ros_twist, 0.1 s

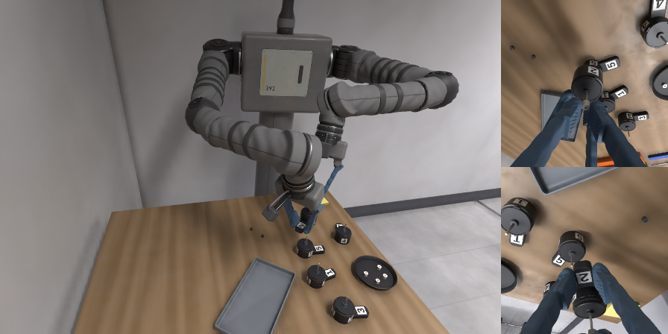R 590 -15 102, -27 23 -93, -64 -77 0, 21. L 560 12 153, 32 -19 -93, 47 88 -2, 9. Camera 1105 -197 560, -87 8 -49, 6 100 4

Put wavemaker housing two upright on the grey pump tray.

right_twist: {linear: {x: 0.000, y: 0.000, z: 0.000}, angular: {x: 0.00, y: 0.00, z: 0.00}}
right_gripper: {position: 0.000}
left_twist: {linear: {x: 0.004, y: -0.002, z: -0.036}, angular: {x: 0.00, y: 0.00, z: 0.00}}
left_gripper: {position: 0.007}
